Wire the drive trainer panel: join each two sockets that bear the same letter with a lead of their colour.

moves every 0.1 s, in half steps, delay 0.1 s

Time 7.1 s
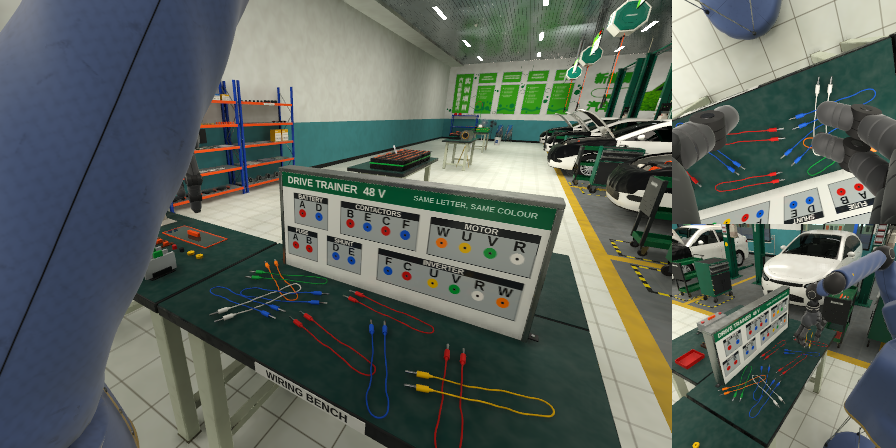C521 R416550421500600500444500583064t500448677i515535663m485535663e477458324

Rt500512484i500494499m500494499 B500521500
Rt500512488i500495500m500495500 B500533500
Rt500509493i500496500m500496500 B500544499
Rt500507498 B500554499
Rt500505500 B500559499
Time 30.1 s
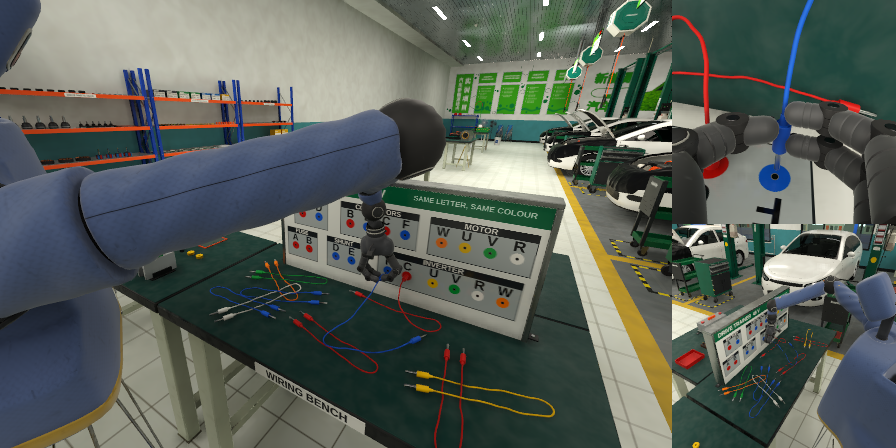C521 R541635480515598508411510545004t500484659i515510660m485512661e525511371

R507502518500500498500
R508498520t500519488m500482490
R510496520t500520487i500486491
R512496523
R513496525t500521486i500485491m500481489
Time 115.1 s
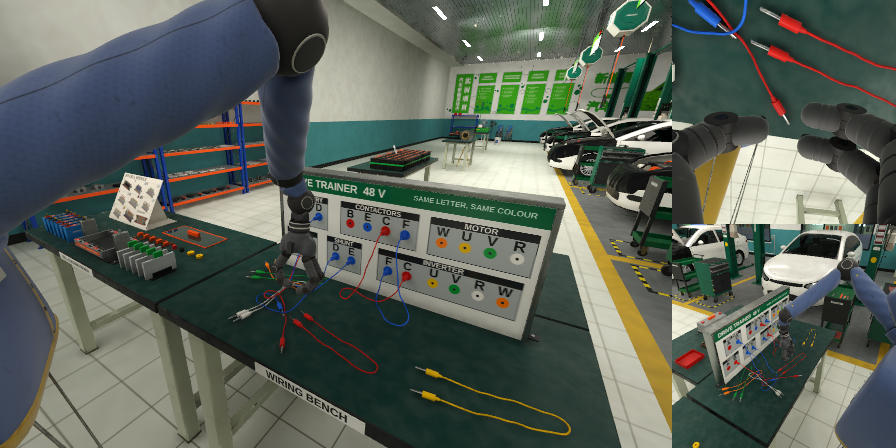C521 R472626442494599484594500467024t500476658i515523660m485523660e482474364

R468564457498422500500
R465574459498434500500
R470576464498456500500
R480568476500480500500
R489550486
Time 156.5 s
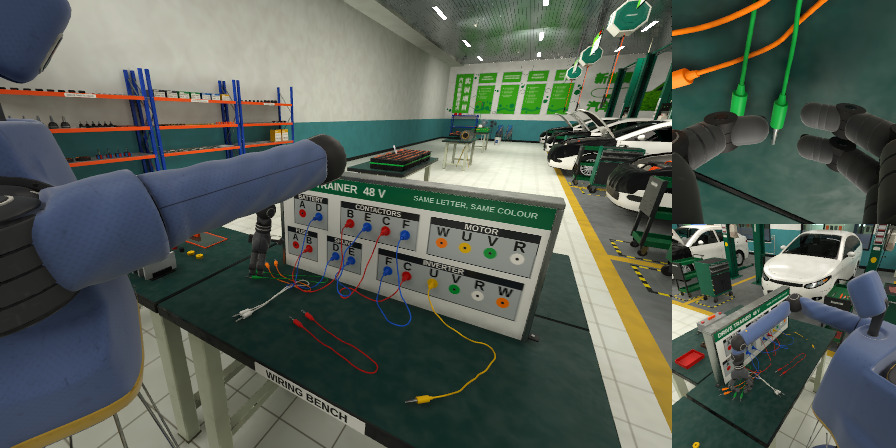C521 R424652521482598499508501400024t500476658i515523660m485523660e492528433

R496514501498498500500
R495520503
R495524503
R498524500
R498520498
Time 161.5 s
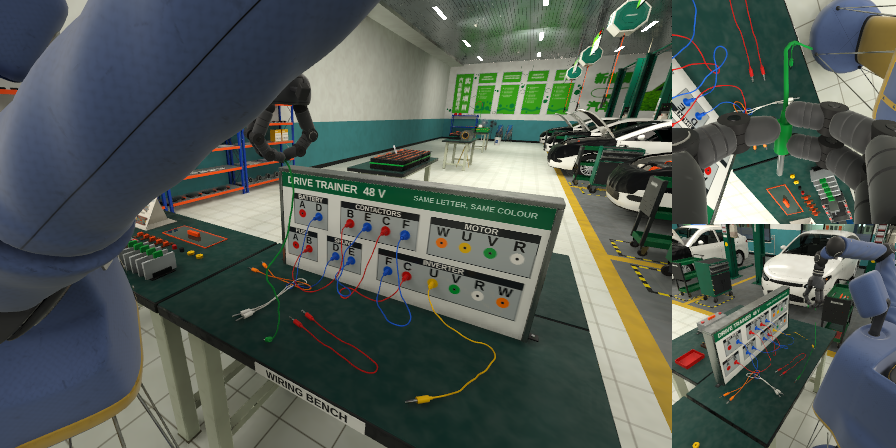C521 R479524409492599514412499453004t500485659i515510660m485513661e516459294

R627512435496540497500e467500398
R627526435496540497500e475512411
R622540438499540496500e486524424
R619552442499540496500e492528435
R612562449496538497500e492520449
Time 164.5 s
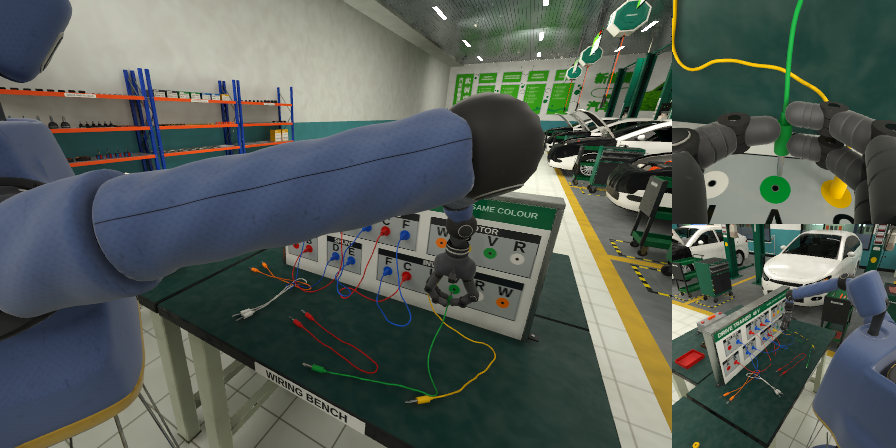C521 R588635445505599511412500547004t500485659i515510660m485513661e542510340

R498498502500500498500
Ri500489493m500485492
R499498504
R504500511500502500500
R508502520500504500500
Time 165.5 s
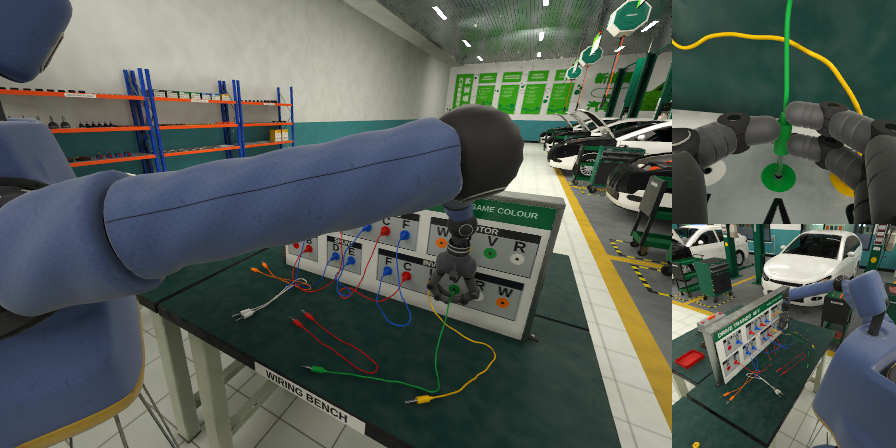C521 R592637452506599511413500548004t500485659i515510661m485513661e542513348

R501494506t500516490i500488493m500484492
R499492504t500518488i500486491m500482490
R501490504t500520486i500485490m500481489
R501486506t500517489i500488492m500484491
R502486509i500487492m500483491
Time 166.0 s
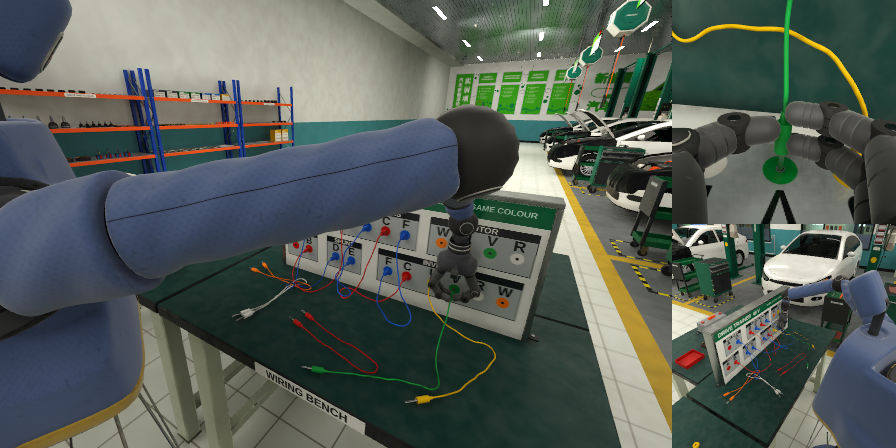C521 R593636453506599511412500548004t500485659i515510660m485513662e541513349

R504490513t500519487i500486491m500481489
R507492518500502498500t500521485i500484490m500479488
R508494520
R510496520
R513496527
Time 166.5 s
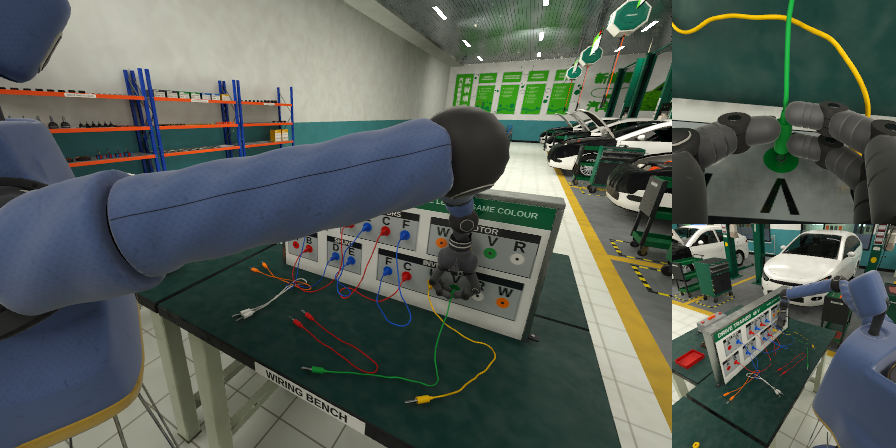C521 R594635455506599510413500549004t500485659i515510660m485514662e541513353

R517496530
R513498525
R510498520
R511498518
hold
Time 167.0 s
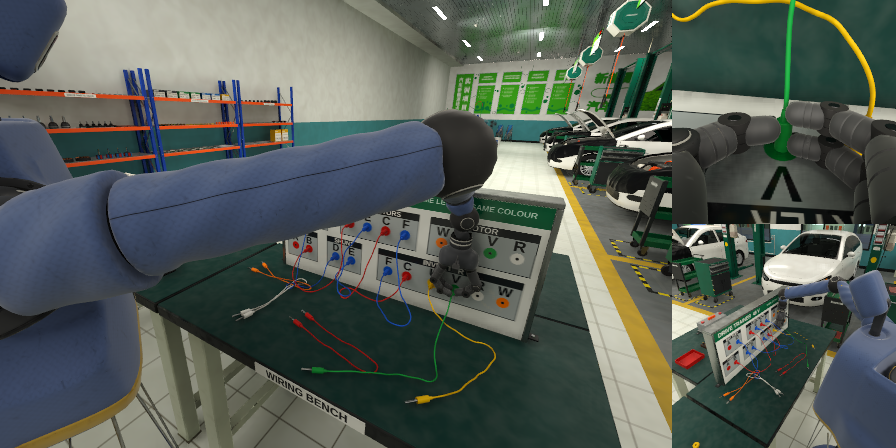C521 R596635458506599510413500549004t500486659i515510660m485514662e540515358

hold
R504498509t500520486m500479488e499500506
R498496500500500498500t500513491i500491494m500487491e501496496
R496496499t500500498i500504498m500500496e500498498
R496494499t500491501i500511500m500508498
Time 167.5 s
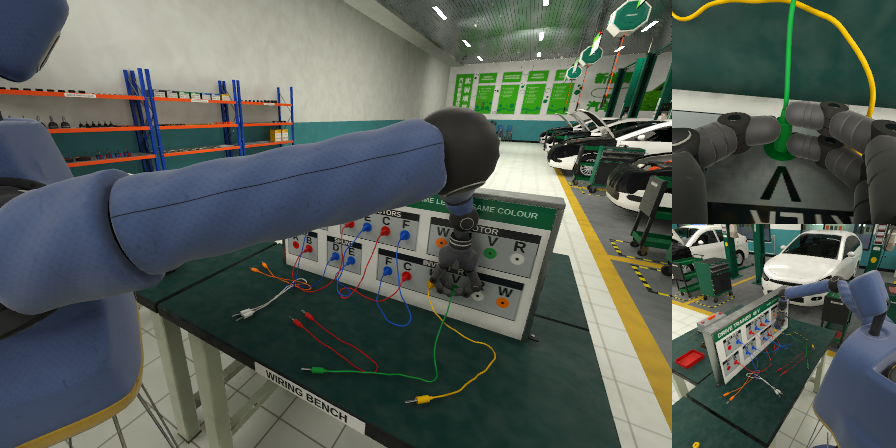C521 R596635458507599510413501549004t500485659i515511660m485514662e540513357

R491488494t500490501i500513501m500509499
R483484484t500491500i500509501m500510500
R474476477t500497499m500505500
R461472470m500501500
R441468466500498500500m500499500
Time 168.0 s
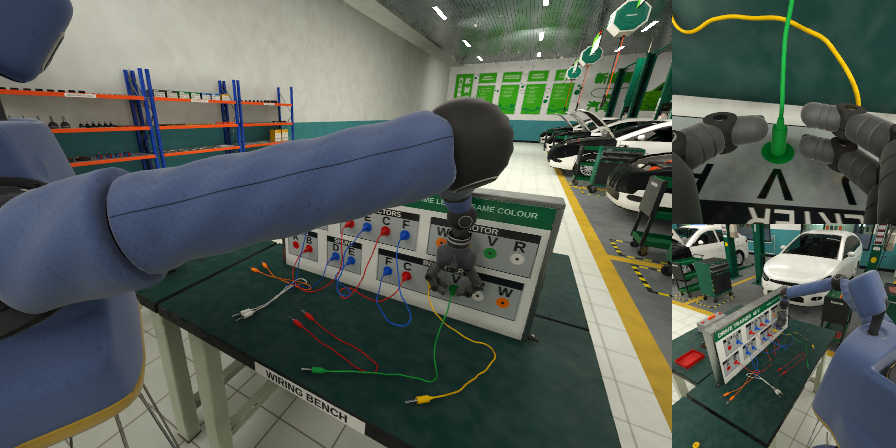C521 R592631454507599511413501549026t500475659i515523660m485524660e540510352

R421466466500494502500e502474447
R402464470500488502500e498466449
R384466477500482502500
R374470487500474502500
R373474495500468502500e494476478
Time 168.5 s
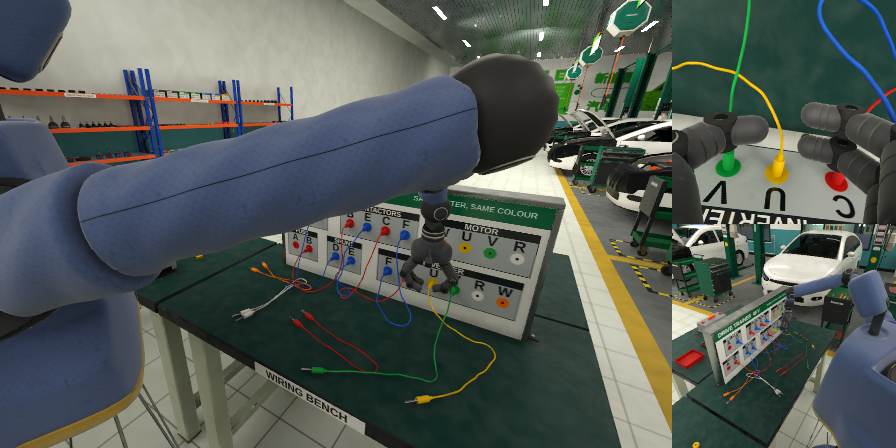C521 R564622446506599512407501537025t500476659i515523660m485523660e540500334

R371480505500464502500e493476495
R371482513500462502500e493480507
R369486521500462502500e494486519
R370490527500462502500e494490529
R375492534502462502500e492490541
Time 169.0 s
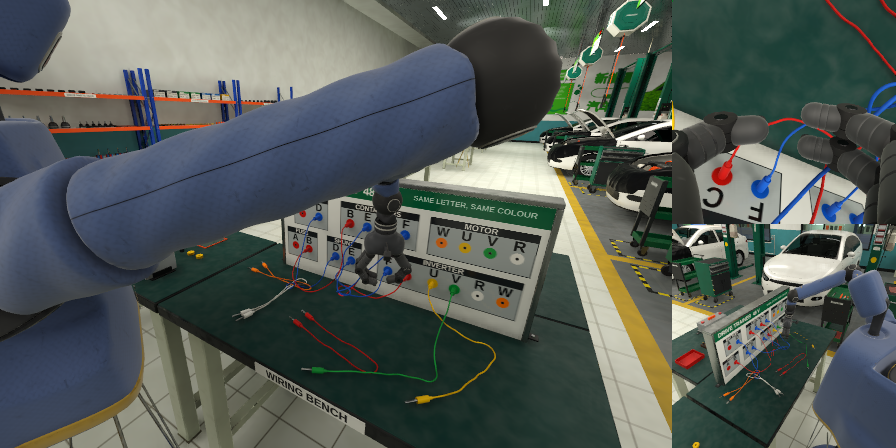C521 R533619448503599514400502507025t500476659i515523660m485523660e538494334

R376496539502462502500
R377498543500462502500
R378502549500462502500e486498573
R381504554502462502500e483500576
R385506557502464502500e480502582
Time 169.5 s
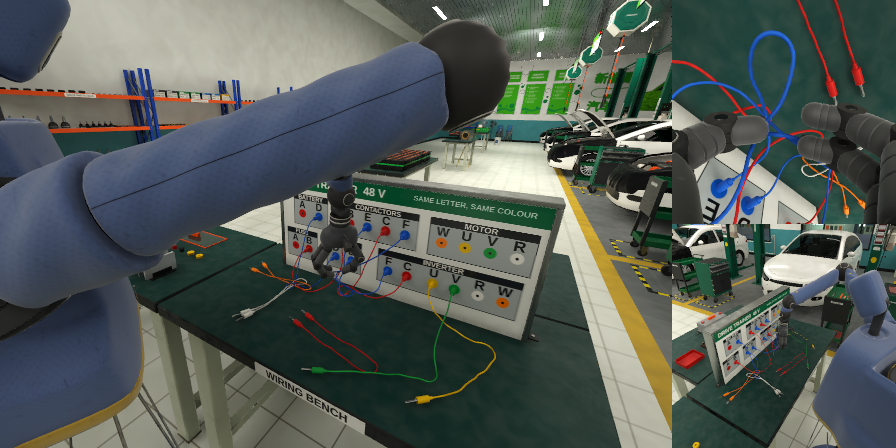C521 R500619460497599514404501472025t500476659i515523660m485523660e534491350

R388508562502464502500e476506589
R389510566502462502500e471510594
R392514571502462502500e467514597
R396518573502464502500e462516599
R399520576502464500500e458522600
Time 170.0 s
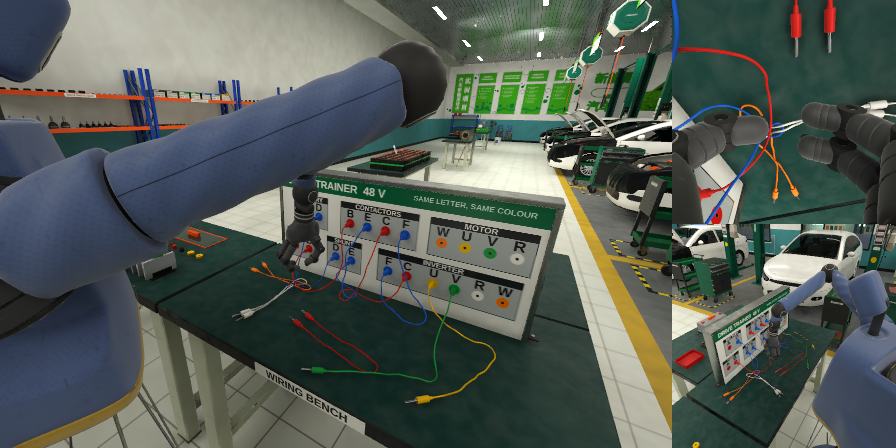C521 R468623480490599512422500438025t500476659i515523660m485523660e524492382

R403520579502462500500e452522601
R406524583502462502500e443522601
R410526586502464502500e440524598
R411530589502466500500e436530597
R415532591504468501500e428530596
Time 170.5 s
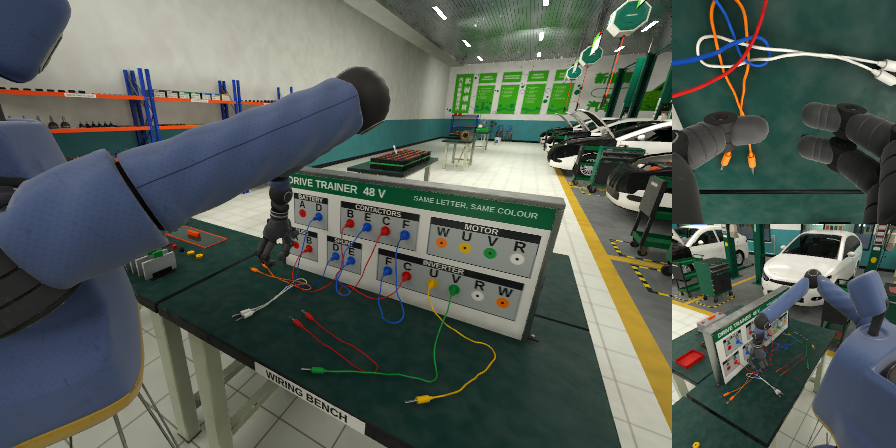C521 R443631502486599508448500415025t500476659i515523660m485523660e506497411

R421538592502474500500
R425542593502480500500i500499500
R431548590502488500500
R439552584502494500500
R454550568
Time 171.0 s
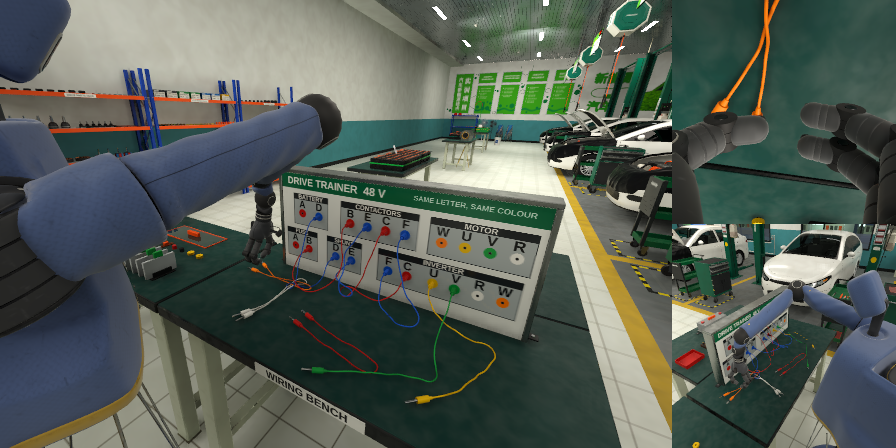C521 R424642525484598505463499407025t500476659i515522660m485523660e489506431

R468546551
R484536528
R494526509
R502510500e508522500
hold
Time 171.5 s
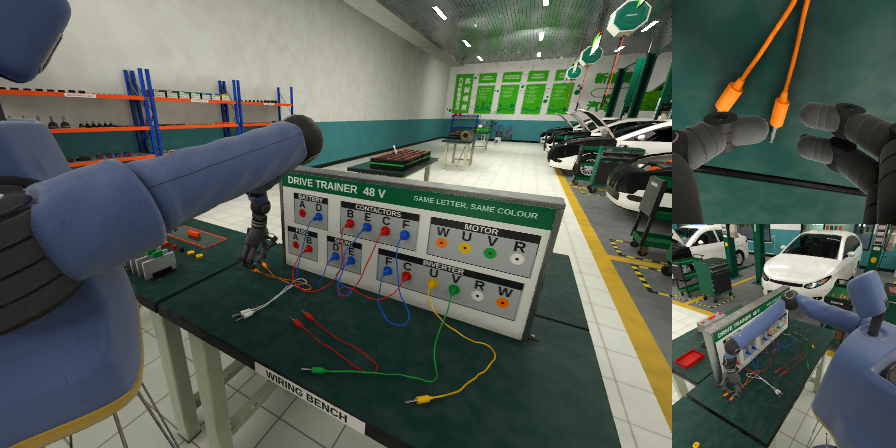C521 R418652535484598506464499407025t500476659i515522660m485523660e478517441

hold
hold
hold
R498504500500504500500
R498514502502508500500
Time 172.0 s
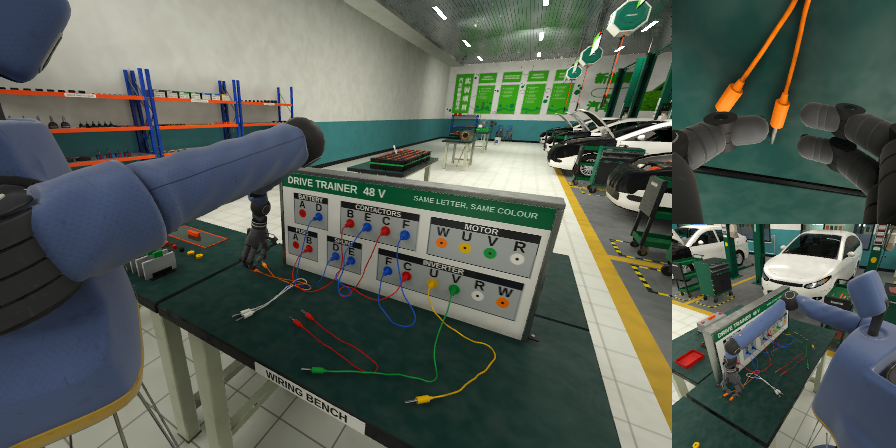C521 R418652535484598507463500407025t500476659i515522660m485523660e479519441

R498520502502508500500
R500522500
R498522500500502500500
R496520497e506534501
R495514493e513536496
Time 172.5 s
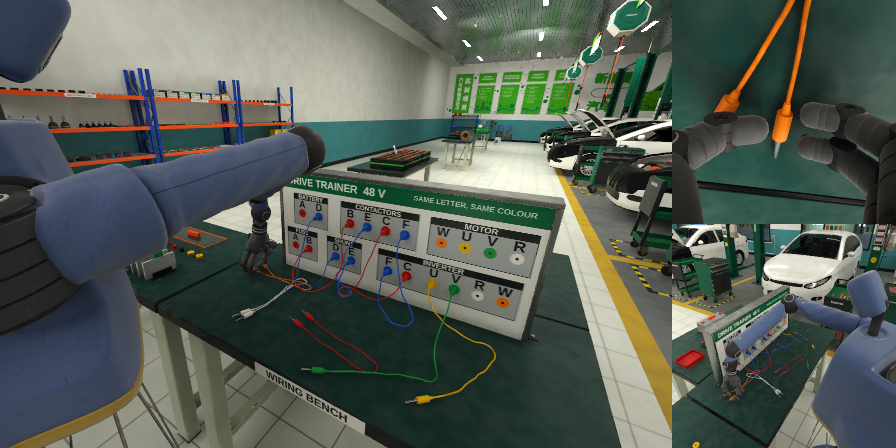C521 R418659536484598508459500409025t500476659i515522660m485523660e479524442

R496508489t500504500i500496500m500496500e515534495
R496506489t500505500e509522498
R496508491i500495500m500495500e504512499
R495508495t500503500i500495500m500495500
R498506498t500503500m500495500
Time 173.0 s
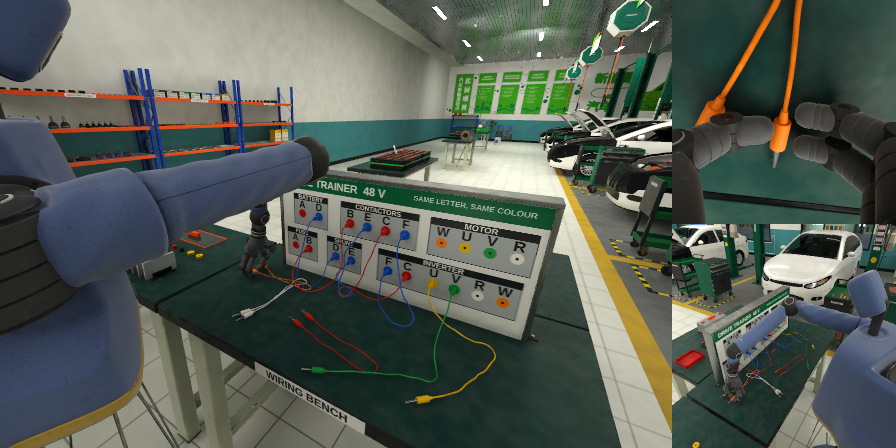C521 R417661534484598508459501409015t500480658i515517659m485518660e482530441

Rt500503500i500497501m500495500
Rt500504500i500497502m500495500
Rt500499500m500500501
Rt500502499i500500501m500498499
Rt500510494i500494498m500491495
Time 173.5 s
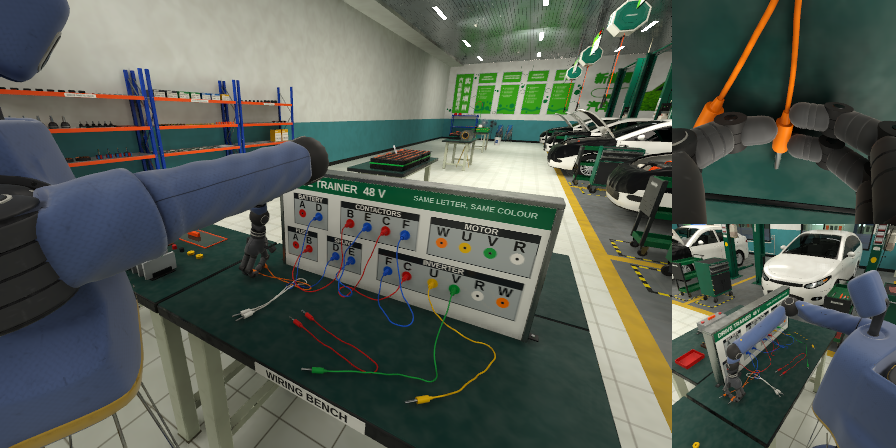C521 R417661534484598508458500409009t500482659i515513658m485514660e481530441

Rt500518490i500489495m500485492
Rt500519488i500487494m500484491
R498494500i500487494
R496486501i500487494m500483491
R493474503t500517489i500488494m500484491
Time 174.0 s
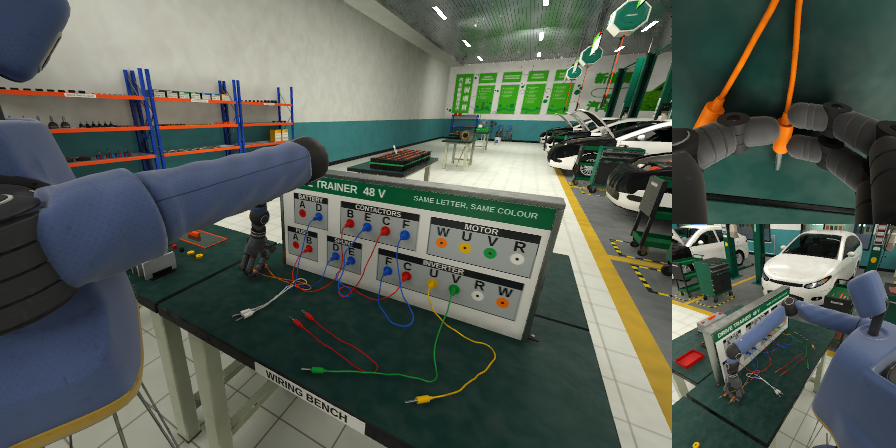C521 R417661534484598508458500409005t500485658i515512658m485513660e481530441

R489464502t500514491i500490496m500486493
R486454499500502500500t500513492i500491496m500487494
R483444495500504500500
R472430484500506500500i500490496
R459422471500508500500
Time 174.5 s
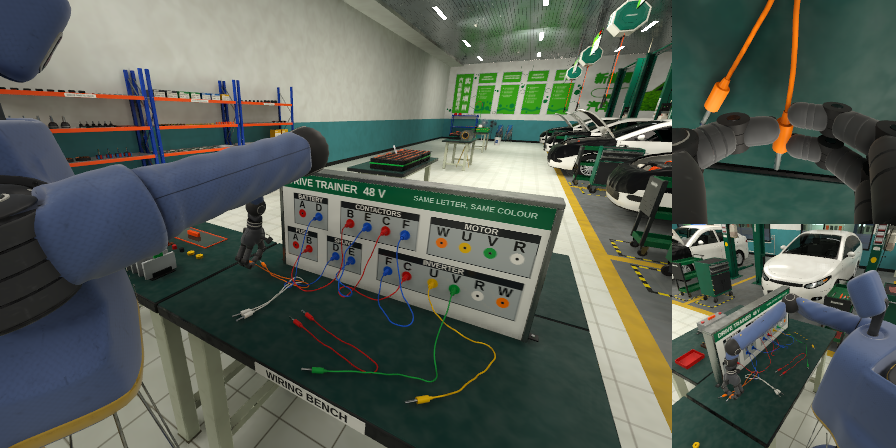C521 R413650534484598508457501410005t500485658i515512658m485513660e481524440

R448418463500510500500t500515491i500489495m500486493e500450490
R443420458500510500500t500517490i500488494m500484492e498454491
R443418458498510500500t500519488i500486492m500483490e498458491
R447416461498510502500t500520487i500485492m500482490e498456489
R456410467500510502500e498454487
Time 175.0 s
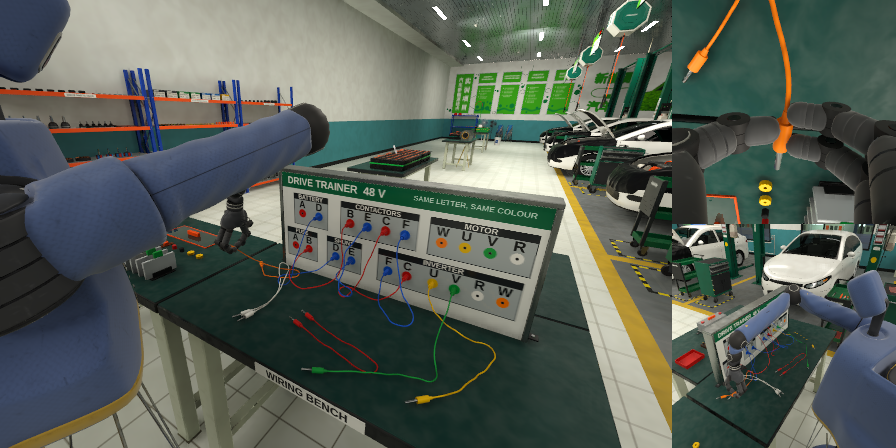C521 R398626523485598510447501415004t500485659i515511659m485513661e482508437

R465402471500512500500
R471400472498512500500
R473398472498512502500
R477400473498512502500
R479398471498510500500
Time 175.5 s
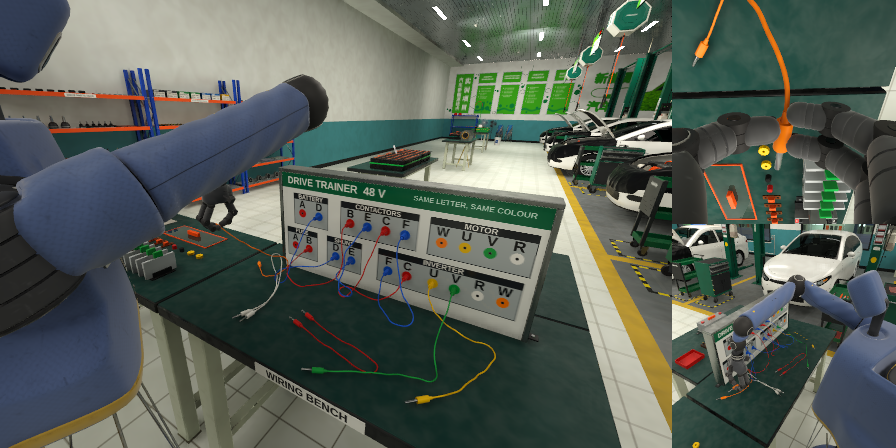C521 R391602516486598512439501421004t500485659i515511659m485513661e481497433

R483398472500510500500
R485398473500510500500e498442471
R491400474498510500500e496442471
R494404476498508502500e496444471
R498420481498506502500e489430463
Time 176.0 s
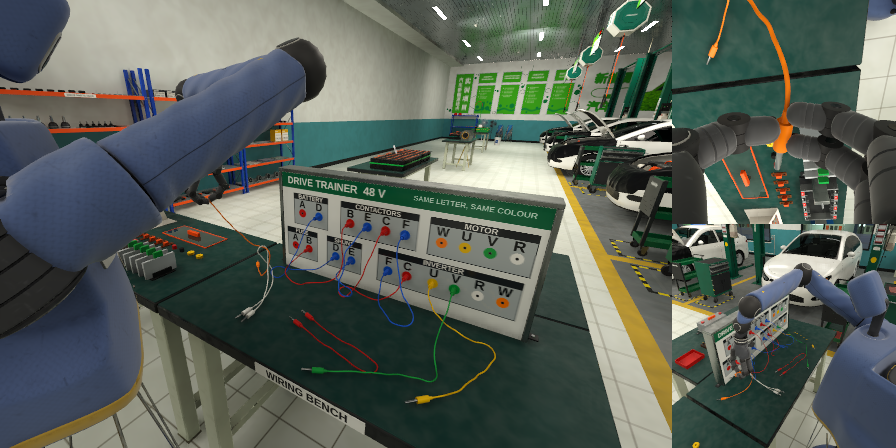C521 R387574509487598513431501427004t500485659i515511659m485513661e480481426

R499438485e485432464
R500450490
R502464492500500500500
R501476494t500517489i500488493m500484491
R499484496t500515491i500490495m500486493
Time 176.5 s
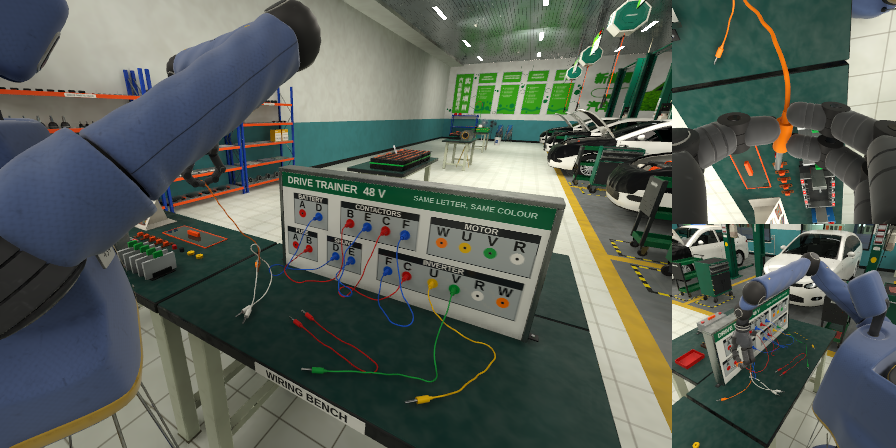C521 R388561506487598513430500429004t500485659i515511659m485513661e478467418

R498490498
hold
R496498499
hold
hold
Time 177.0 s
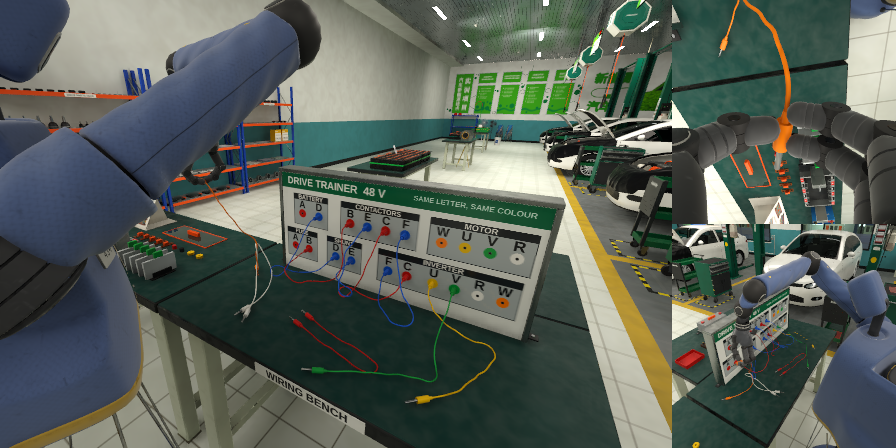C521 R388559506487598513430500429005t500485659i515512659m485513661e478466417

hold
hold
hold
R496498499
hold
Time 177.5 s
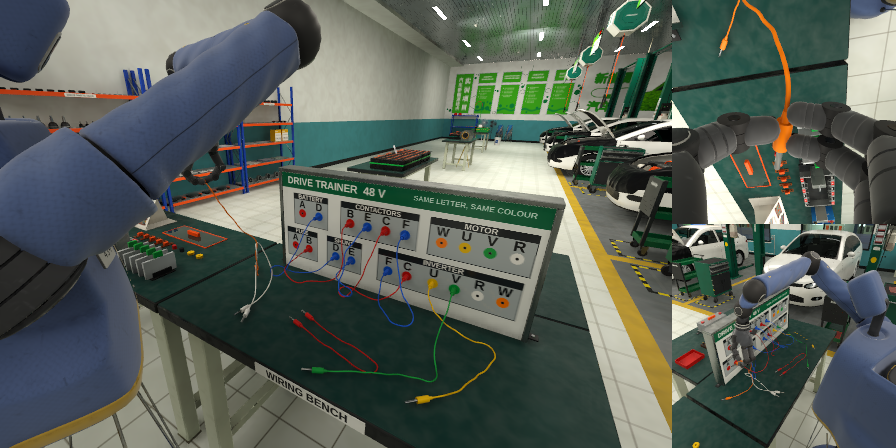C521 R388559506487598513430500429005t500485659i515512659m485513661e477466417

hold
hold
R500492498e498488491
R502486498e491474484
R503476496e488462477
R506466499500502500500e492466478
